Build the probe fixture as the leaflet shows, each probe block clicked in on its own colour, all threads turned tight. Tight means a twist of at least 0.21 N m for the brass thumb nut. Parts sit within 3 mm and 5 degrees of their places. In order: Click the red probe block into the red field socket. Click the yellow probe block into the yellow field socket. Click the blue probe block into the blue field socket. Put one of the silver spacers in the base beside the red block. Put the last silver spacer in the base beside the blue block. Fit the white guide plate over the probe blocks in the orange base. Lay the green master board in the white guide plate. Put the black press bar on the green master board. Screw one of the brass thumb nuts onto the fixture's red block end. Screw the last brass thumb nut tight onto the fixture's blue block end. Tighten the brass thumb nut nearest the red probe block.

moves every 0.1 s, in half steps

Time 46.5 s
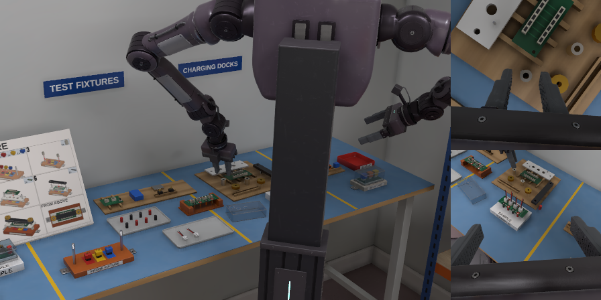C522 R611656688424552539532478592110e687575603 L504713727516593534590500457034e445595674

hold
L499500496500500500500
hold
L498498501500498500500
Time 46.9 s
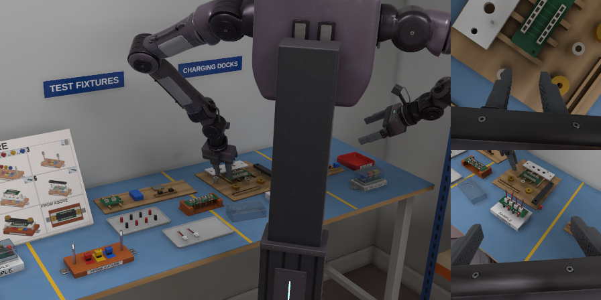C522 R610656688424552539532478592110e687575603 L504714727516593534590500457034e446595674

L489494505500490500500
L479492508500482500500
L475492507502476499500
L476492509502474499500
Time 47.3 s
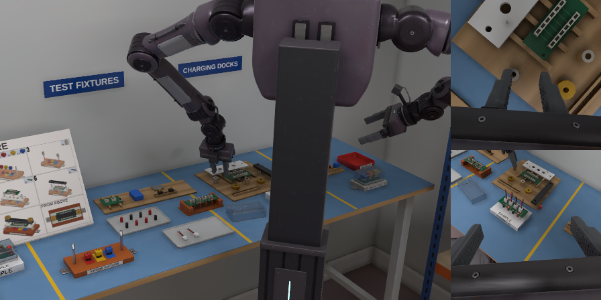C522 R611656688424552539532478592110e687575603 L500712728512593536595500468034e445594673

L480492510500476500500
L481492507500482500500
L488494503500490500500
hold
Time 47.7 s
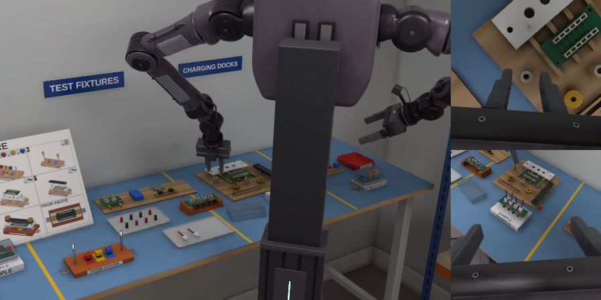C522 R611656688424552539532478592110e687575603 L496711730507593537598500482034e444594673

L501500498
hold
hold
L499502498
L501514498
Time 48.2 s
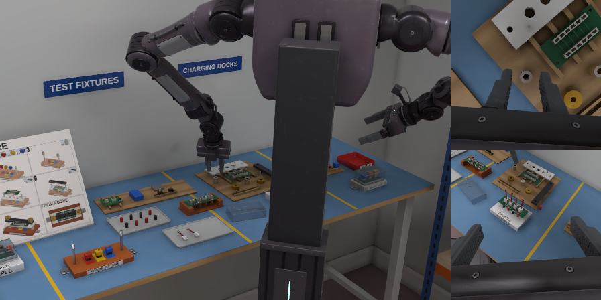C522 R611656688424552539532478592110e687575603 L497711730507593537598500482034e445594673

L501528498
L499532498
L499530498
L499526498
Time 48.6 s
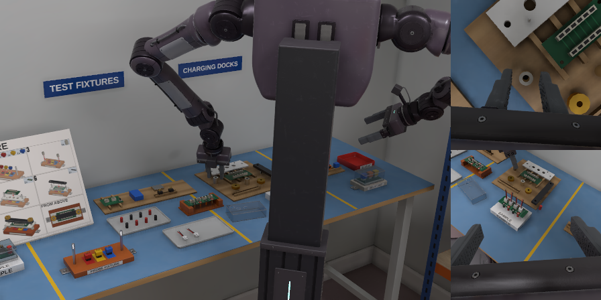C522 R611656688424552539532478592110e687575603 L497718730507593537598500482034e448598673

L501518498
L499508498
L499502498
hold
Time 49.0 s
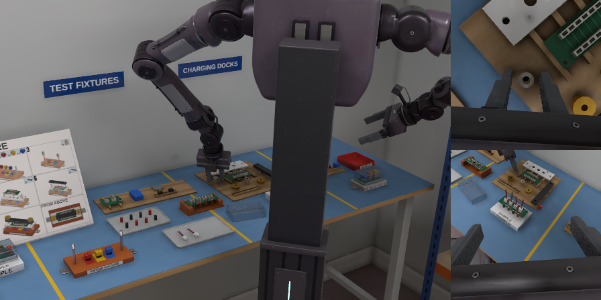C522 R611656688424552539532478592110e687575603 L497721730507593537598500482034e449600674

hold
L499498498502500499475
hold
L499500498500500500500
hold
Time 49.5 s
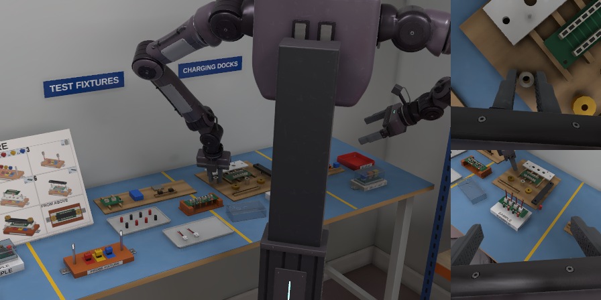C522 R611656688424552539532478592110e687575603 L497721730507592538598500482017e449600674

hold
hold
L499488498
L499468498
